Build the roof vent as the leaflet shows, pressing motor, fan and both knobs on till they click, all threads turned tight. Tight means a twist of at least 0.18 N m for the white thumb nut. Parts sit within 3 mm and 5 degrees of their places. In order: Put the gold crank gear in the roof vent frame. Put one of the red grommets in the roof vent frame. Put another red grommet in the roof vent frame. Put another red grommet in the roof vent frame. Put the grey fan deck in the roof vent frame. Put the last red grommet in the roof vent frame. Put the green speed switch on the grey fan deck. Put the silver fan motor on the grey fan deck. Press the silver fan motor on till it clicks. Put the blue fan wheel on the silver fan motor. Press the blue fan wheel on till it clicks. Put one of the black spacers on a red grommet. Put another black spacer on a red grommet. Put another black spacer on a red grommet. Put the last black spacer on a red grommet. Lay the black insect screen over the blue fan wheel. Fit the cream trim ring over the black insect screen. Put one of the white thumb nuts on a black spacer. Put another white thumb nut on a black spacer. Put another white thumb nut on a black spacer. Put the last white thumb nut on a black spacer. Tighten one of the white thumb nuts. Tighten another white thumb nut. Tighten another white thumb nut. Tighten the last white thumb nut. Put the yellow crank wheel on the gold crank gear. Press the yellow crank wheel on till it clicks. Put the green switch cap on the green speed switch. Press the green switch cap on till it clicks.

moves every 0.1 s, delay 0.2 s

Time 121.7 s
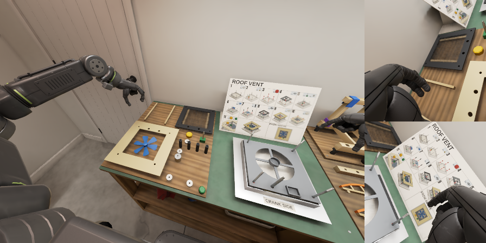C543 R628579316500600500476500597059t512490603i513588604m505536563r492534555l482533550e627548222 L444580371500600500423500436047t512490605i520431605m506431605r491466556l482467549e387544293

R429515527496479504500t500509500i500490500
R422517529496477505500t500505500e491493549
R419518530496476505500t500506500i500495500
R417518529496476505500t500503500
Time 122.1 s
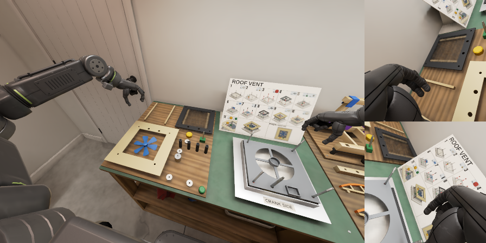C543 R609583324498600496458503591033t512507605i513569605m505536563r492534555l482533550e625546233 L444580371500600500423500436047t512490605i520431605m506431605r491466556l482467549e387544293

R417518530496476505500t500503500
R417518530496476505500i500497500m500500499e473503563
R417518530496476505500t501507499i501492499m500500498r500500499l500500499e466506567
R417518530496476505500t500501500i500499500m500500499r500500501l500500501e459509568
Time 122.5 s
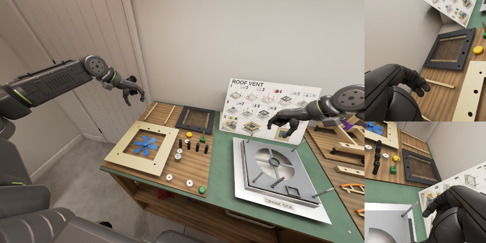C543 R584589333495599490436504577027t512511605i513565605m505536563r492534555l482533550e620546251 L444580370500600500423500436047t512490605i520431605m506431605r491466556l482467549e387544293

R417519530496476505500i500503500m500500501r500500501e452514567
R417519530496476505500m500500501l500500501e444516565
R417519530496476506500t500499500e434518564
R419520530496476505500r500500499
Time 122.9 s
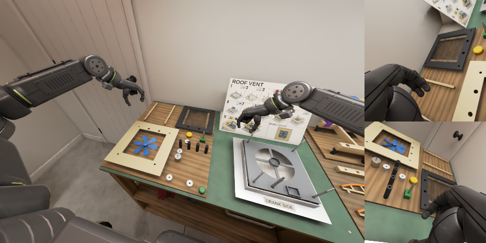C543 R558594343493598483418504557024t513513605i513564605m505536562r492534556l482533550e606549272 L444580370500600500423500436047t512490605i520431605m506431605r491466556l482467549e388544293

R427527527497479505500
R439536522498482504500
R458539513499488503500
R477537506
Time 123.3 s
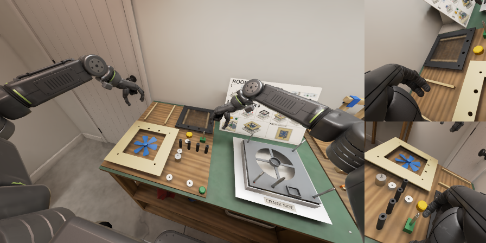C543 R534601352493597476406502535025t513513605i513566605m505536562r492534555l482533550e584556289 L444579370501600500423500436047t512490605i520431605m506431605r491466556l482467549e388544292

R492526501
hold
hold
R500501499
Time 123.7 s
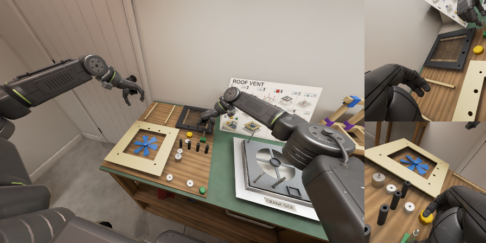C543 R526611354493596475404500527025t513513605i513566605m505536562r492534555l482533550e576561292 L444579370501600500423501436047t512490605i520431605m506431605r491466556l482467549e388544292

hold
hold
R501507498t500501500i500499500
R502516498
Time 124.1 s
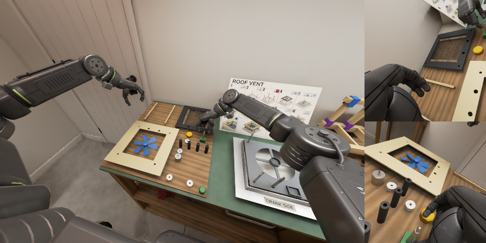C543 R526613355493597475404500527025t513513605i513566605m505536562r492534555l482533550e575562292 L444579370501600500423501436047t512490605i520431605m506431605r491466556l482467549e388544293

R502527498500499500500
R502533498e486516502
R501533497
R501527498
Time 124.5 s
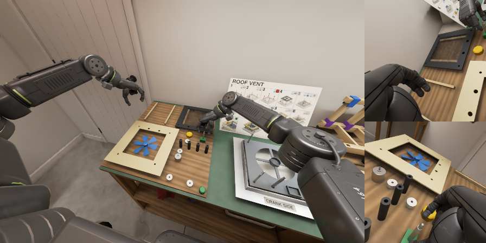C543 R526617355493597475404500527024t513514605i513565605m505536562r492534555l482533550e574564292 L444579370501600500423501436047t512490605i520431605m506431605r491466556l482467549e388544293

R501518497
hold
R501503498
hold
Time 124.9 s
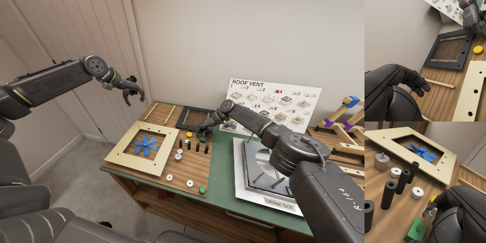C543 R526626355493597475404500526024t513514605i513565605m505536562r492534555l482533550e571569292 L444580370501600500423501436047t512490605i520431605m506431605r491466556l482467549e388544292

hold
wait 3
R502499497
R503499497
hold
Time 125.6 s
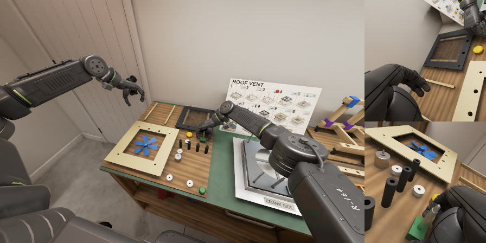C543 R526627355493597475404500526024t513514605i513565605m505536562r492534555l482533550e571570292 L444580370501600500423501436047t512490605i520431605m506431605r491466556l482467549e388544292

hold
hold
hold
R499499498t500505500i500496500
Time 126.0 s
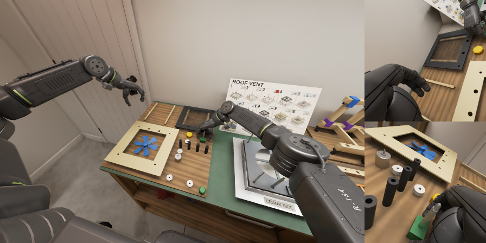C543 R527627354493597475404500526024t513514605i513565605m505536562r492534555l482533550e572570292 L444580370501600500423501436047t512490605i520431605m506431605r491466556l482467549e388544292

R499500498
Rt500505500i500496500
R499501498t500505500i500496500
R500501498t500505500i500496500
R500501498t500505500i500496500
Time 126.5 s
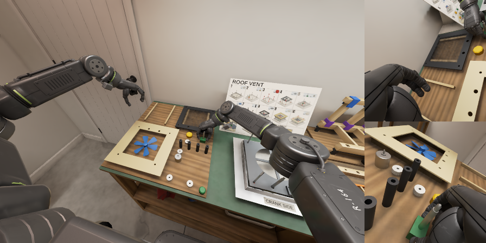C543 R526628354493597475404500526017t513519605i513560605m505536562r492534555l482533550e571570292 L444580370501600500423501436047t512490605i520431605m506431605r491466556l482467549e388544292

Rt500504499
Rt501509498i501491498m500500498r500500498l501500498
Rt501514496i502485496m500500497
Rt501514496r500500497
R501500498500501500500t501516496i502484496m500500497l501500498
R501498498m500500497r500500498
